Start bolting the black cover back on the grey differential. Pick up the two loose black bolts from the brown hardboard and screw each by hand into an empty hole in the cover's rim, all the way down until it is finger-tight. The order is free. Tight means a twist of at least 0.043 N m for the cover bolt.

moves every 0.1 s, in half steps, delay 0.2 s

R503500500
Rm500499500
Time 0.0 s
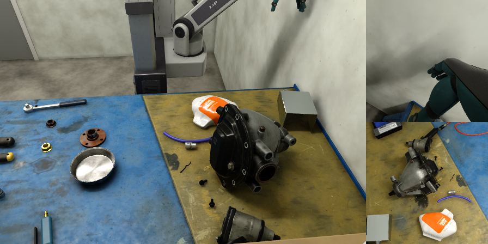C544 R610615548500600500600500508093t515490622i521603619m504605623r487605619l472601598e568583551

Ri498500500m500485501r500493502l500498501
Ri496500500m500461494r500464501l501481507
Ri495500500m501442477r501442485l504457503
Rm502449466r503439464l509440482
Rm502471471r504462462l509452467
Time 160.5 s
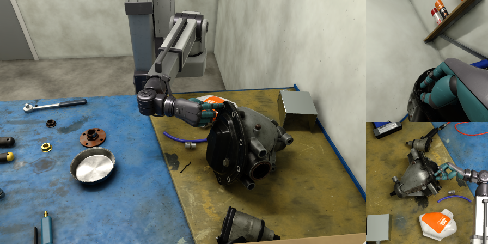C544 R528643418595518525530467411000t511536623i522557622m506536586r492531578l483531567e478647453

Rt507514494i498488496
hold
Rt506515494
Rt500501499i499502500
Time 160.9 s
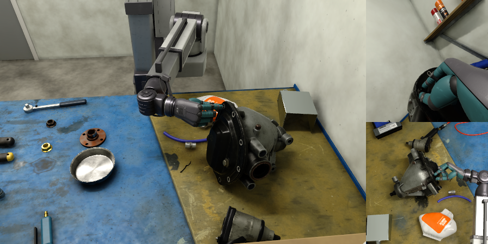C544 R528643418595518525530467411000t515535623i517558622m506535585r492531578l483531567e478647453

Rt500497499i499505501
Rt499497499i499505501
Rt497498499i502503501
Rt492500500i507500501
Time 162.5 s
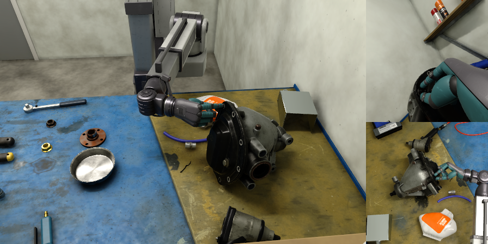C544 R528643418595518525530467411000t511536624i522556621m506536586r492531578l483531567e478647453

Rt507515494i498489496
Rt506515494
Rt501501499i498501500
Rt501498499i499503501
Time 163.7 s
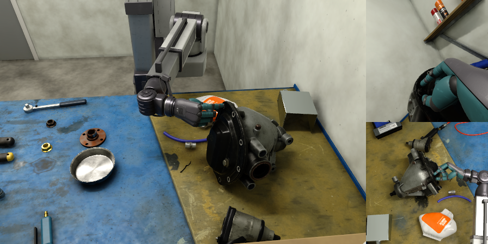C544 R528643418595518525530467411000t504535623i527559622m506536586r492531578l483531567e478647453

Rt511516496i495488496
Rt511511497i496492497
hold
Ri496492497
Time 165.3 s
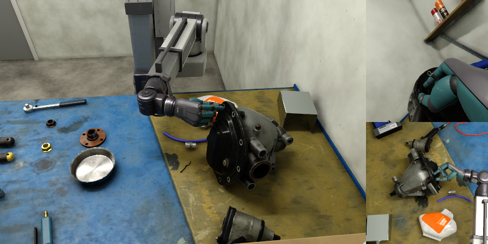C544 R528643418595518525530467411002t514532622i516563622m506535585r492531578l483531567e479647453

Rt490506500i509495499
Rt497508499i503493498
Rt505511498i497490497
Rt510515497i494488496
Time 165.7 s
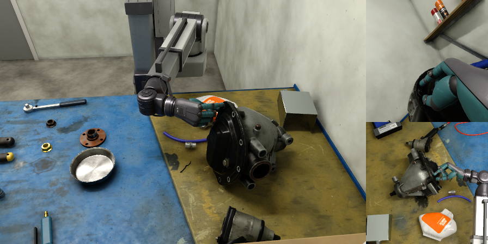C544 R528643418595518525530467411000t504535623i527558622m506536586r492531578l483531567e479647453

Rt511511498i495492497
Ri496493498
hold
Rt507511497i498492498
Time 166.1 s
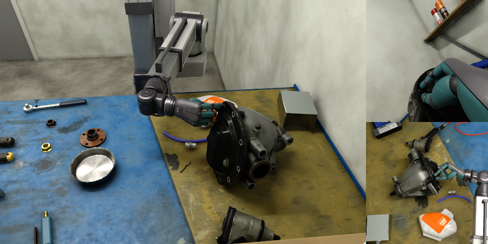C544 R528643418595518525530467411000t509536623i523556621m506537586r492531578l483531567e478647453

hold
Rt507512496
Ri498492497
hold
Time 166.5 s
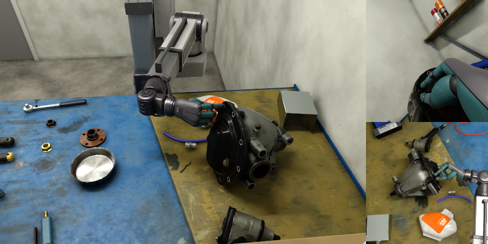C544 R528643418595518525530467411000t511536624i523556621m506536586r492531578l483531567e478647453

Ri498491497
Rt504514495i499489496
Rt500509497i500494499
Rt495501498i502501500
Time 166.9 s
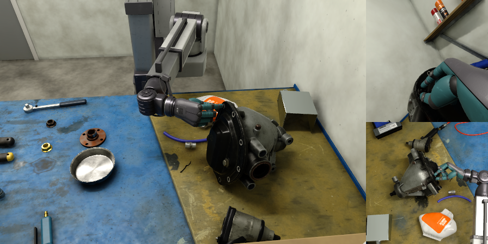C544 R528643418595518525530467411000t512536623i522557622m506536586r492531578l483531567e478647453

Rt494499499i503504500
Rt497498499i501504500
Rt502497500i497505500
Rt506497499i494504499
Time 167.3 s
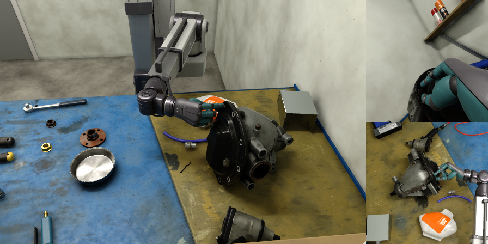C544 R528643418595518525530467411000t507535623i525560622m506535585r492531578l483531567e479647453

Rt507498500i493503499
Rt499500500i501499500
Rt501500500i499499501m500501501l499501503
Rt502499500i497497500l499501504
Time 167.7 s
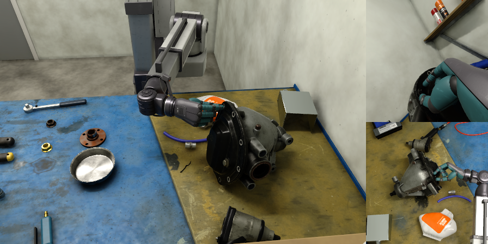C544 R528643418595518525530467411002t513532622i519564622m506535585r492531578l483531567e479647453

Rt504497499i496503500
R504498501499498501500t502498500i497503500
hold
hold
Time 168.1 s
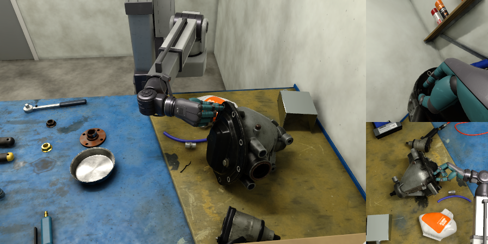C544 R528643418595518526530466411005t515530622i516564622m506536586r492531578l482532570e479647453

hold
Rt500502500i499503501
Rt500506500i500499500
hold
Rt500503500i500496500
Rt500500499
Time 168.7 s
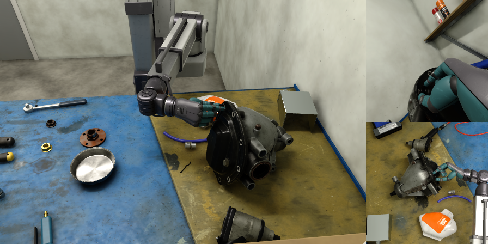C544 R528643418595519526531466411003t515533623i515565623m506536586r492531578l482532570e479647453

Ri500498500
Ri501496499
Ri501495499
Ri500497499
Ri499507501
Rt501506498i500502500m501500499r500500498l501500499
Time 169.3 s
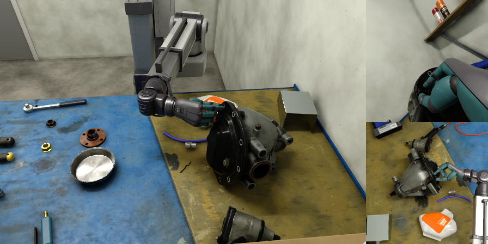C544 R528643418595519526531466411001t514532622i516560622m506536586r492531578l482532570e479647453

Rm501498496r500499496l501499497
Rt501507498i500497499l501499496
Rt501507498i500497500m500498496r500499496l501499496
Rt501508498i500497500m500498496r500499496l502500496
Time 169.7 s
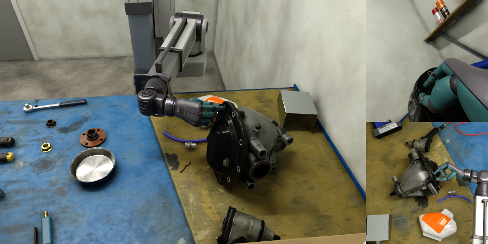C544 R528643418595519526531466411000t515534621i516562622m507535583r492530576l482531567e479647453

Rt502509497i501496499m500498496r500499496l502500496
Rt502510497i501495499m500499496r500499496l501500496
Rt501505498i500498499m500500499r500500499l500500499
Rt500499500i500501500m500501502r500501502l499500502
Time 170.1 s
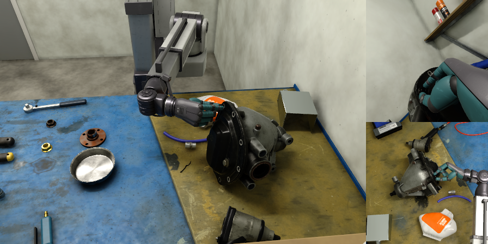C544 R528643418595519526531466411000t515534621i516560622m507533579r492529571l484531562e479647453

Rm500501503
Rt500499500i500502501
R500500503i499508501m500503507r499502505l499502507
R497500503i499504501
Rt501498500r499501503l500501502
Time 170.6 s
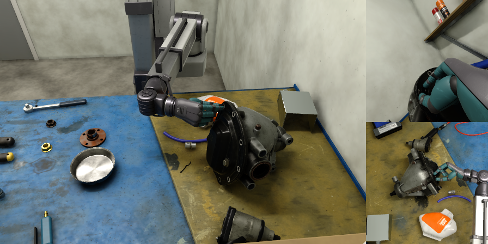C544 R528643418595519526531466411001t514532622i516562622m507534581r492530574l483531564e479647453

R501498501r500500501l500500502
R504498501i500499500
hold
hold
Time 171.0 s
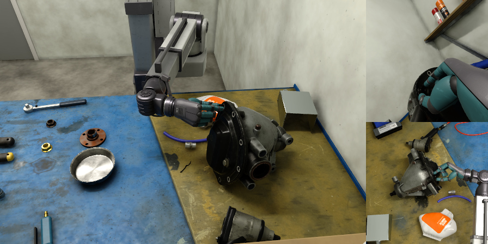C544 R527643418595519526531466411005t515531621i515566623m507536587r491532578l482532569e478647453

hold
Rt500502501i501497500
Rt500504500i501495499
Rt500504500
Rt500505500i500497499
Rt500500499i499506501
